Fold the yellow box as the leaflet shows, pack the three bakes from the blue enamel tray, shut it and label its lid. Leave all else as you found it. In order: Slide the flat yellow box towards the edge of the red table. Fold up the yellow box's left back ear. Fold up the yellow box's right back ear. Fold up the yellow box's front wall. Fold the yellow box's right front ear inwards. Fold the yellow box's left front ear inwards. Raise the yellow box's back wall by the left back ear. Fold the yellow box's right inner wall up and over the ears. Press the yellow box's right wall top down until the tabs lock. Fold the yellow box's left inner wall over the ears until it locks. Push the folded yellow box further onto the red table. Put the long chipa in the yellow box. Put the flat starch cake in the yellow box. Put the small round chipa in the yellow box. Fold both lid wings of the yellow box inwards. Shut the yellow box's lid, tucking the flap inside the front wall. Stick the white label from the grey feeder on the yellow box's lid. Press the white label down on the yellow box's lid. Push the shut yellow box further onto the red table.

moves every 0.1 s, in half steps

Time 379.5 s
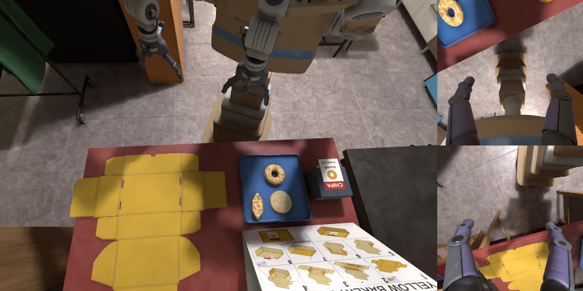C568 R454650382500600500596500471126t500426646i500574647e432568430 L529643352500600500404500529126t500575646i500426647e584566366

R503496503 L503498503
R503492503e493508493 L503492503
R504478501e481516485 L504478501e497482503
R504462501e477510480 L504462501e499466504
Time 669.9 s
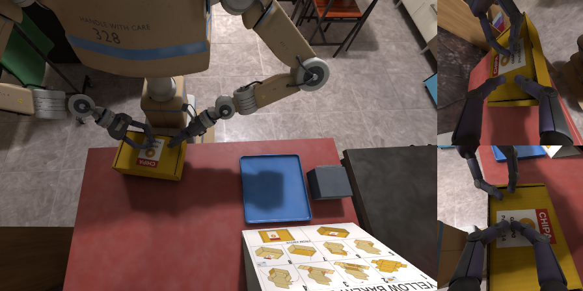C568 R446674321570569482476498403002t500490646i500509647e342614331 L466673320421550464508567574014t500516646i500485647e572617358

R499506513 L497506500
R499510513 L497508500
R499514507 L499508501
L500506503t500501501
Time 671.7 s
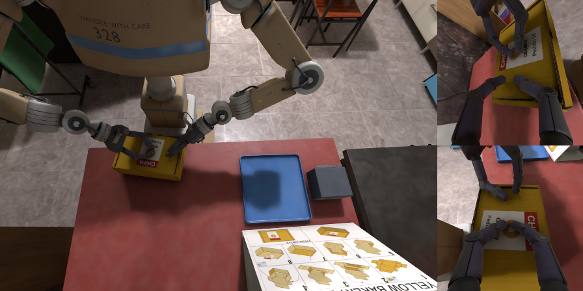C568 R446676313573568489486499401006t500486647i500509647e343612330 L465674312424550457501566575012t500514645i500485647e569620355

R495510465497494503500t500507498i500501500 L503506472499490499500t500508503
R494510472499496504500t500508498 L500508477
R496510482499498504500t500507498 L501508484499496499500
Ri500502500 Lt500509503
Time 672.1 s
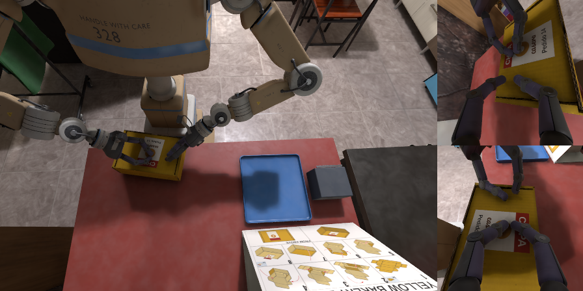C568 R446676308573568493491499400002t500490646i500508646e344610328 L465674308426549454498566575013t500514645i500485647e568620354

Rt500506498
R496510496 L501508496t500509503
R496508496t500502498i500505500 L501506496t500510503
R494498494e500490494 L501496496
R493484496t500498499i500508501 L503484497t500512503i500497500
R483462500t500496500i500508501 L507472504t500511502
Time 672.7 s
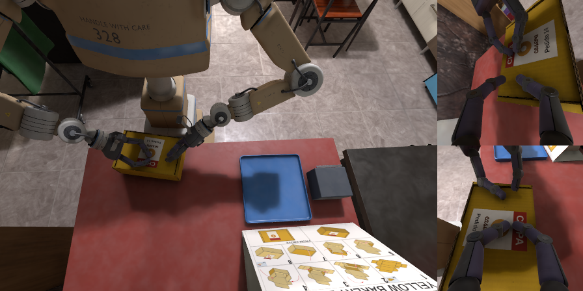C568 R445675307572569492490499401005t500491644i500513646e344609327 L465673307427550454498566575019t500521647i500485647e569620354

R470448504t500492501 L513462513t500510501i500495500
R451448505i500502500 L524458518t500499499
R432452503500498500500t500493501i500502500 L535460518t500497498i500495500
R415460501 L548466517t500495498
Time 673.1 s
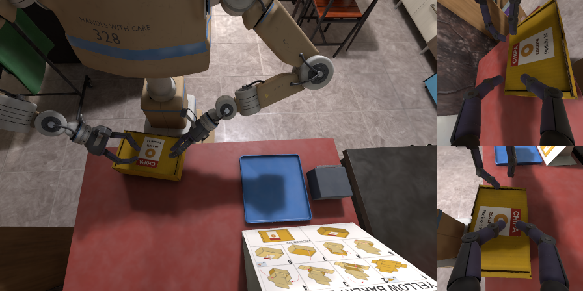C568 R436665307572569492490498401018t500483646i500518647e334602330 L471665310427550453498567574029t500526647i500480647e574614357

R404462498t500495500i500504500e431456544 L560470519t500500499i500495500
R402466499 L565474519
R405466499t500496500i500504500 L564476518t500504500i500496500
R414470499 L557478517i500497500
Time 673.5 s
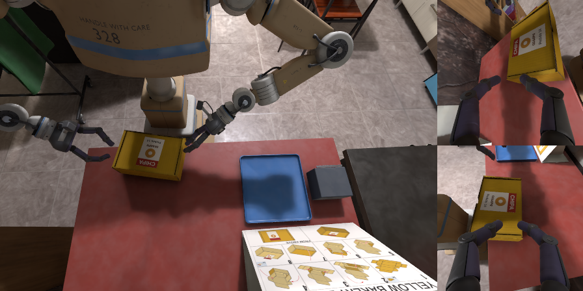C568 R418658307572569492490498400026t500479646i500521647e320594341 L482660313427550453498567574033t500525646i500476647e583603367

R425474499t500497500i500502500 L550480515i500497500
R445482499 L537486511
R465488499t500499500i500501500 L523490508
R483492500 L510494504
